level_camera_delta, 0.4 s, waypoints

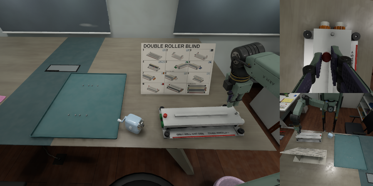R 420 460 411, 26 96 2, 8 0 -100, 16. Base. Head 2 45. Camera 1346, 0 70 71, 100 0 0

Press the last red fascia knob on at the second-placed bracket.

R537508486500504499484 B500500500 E501500
